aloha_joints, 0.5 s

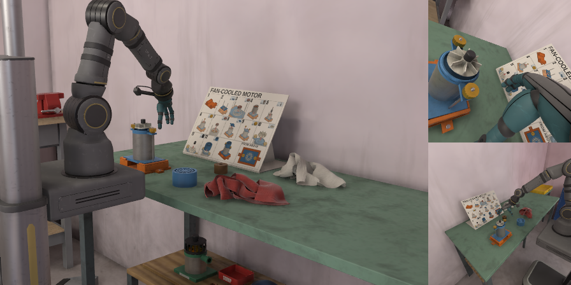R joints 6 9 26 120 21 18 -35, 457 183 167, 0 0 -100, 81 58 0, 81, tips 13 -17 100, 18 94 101, 3 96 102. Torso joints 592. Base. Camera -620 -1223 463, 67 72 -20, 73 -68 1
[0.097, 0.155, 0.452, 2.086, 0.369, 0.314, -0.610, 1.00, 0.013, -0.017, 0.100, 0.018, 0.094, 0.101, 0.003, 0.096, 0.102, 0.592, 0.000, 0.000, 0.000]

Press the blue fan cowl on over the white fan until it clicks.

[0.105, 0.148, 0.455, 2.091, 0.379, 0.317, -0.622, 1.00, 0.013, -0.017, 0.100, 0.018, 0.094, 0.101, 0.003, 0.095, 0.102, 0.592, -0.019, -0.020, 0.002]
